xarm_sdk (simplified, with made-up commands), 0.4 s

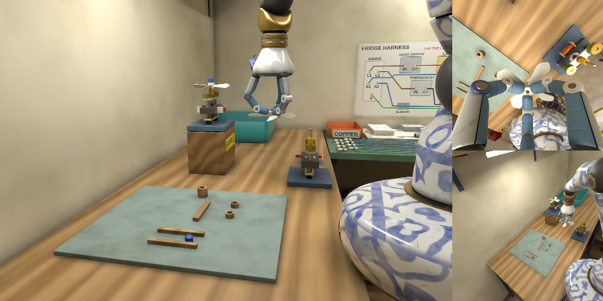R 404 -184 188, 1 0 -100, -95 -31 -1, 12, tips 0 -14 131, 12 7 132, -12 7 132. Base. Camera 211 558 290, 37 -90 -24, -92 -38 -1
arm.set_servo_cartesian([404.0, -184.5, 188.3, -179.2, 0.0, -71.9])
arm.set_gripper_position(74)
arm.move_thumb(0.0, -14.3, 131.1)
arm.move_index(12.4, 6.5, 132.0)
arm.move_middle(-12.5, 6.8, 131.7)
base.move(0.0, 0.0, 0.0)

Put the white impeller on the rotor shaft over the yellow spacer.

arm.set_servo_cartesian([342.7, -278.8, 207.2, -179.6, -0.3, -77.5])
arm.set_gripper_position(0)
arm.move_thumb(0.0, -10.6, 128.5)
arm.move_index(5.8, 3.4, 126.9)
arm.move_middle(-5.7, 3.3, 127.4)
base.move(0.0, 0.1, 0.0)
